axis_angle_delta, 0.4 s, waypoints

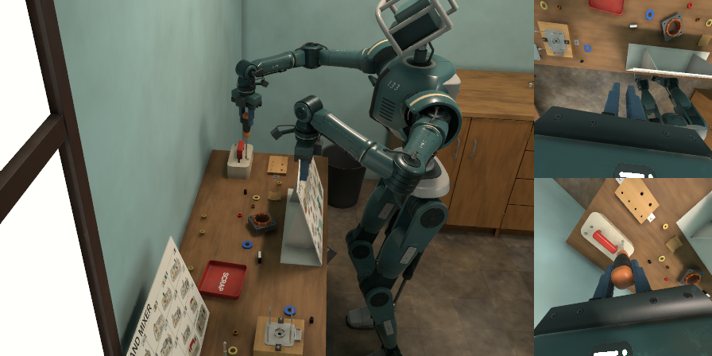R 553 -274 236, -1 -1 -100, -72 70 0, 29. L 429 298 371, 0 0 -100, -32 -95 0, 13. Base. Camera 684 1620 1275, -9 -82 -56, -99 10 2

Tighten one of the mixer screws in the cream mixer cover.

right position: -0.4 0.1 0.0; rotation: 0.00 0.01 1.00 54.4; gripper: 0.0
left position: 0.0 0.0 0.0; rotation: -1.00 0.04 0.01 0.5
base: 0.0 0.0 0.0
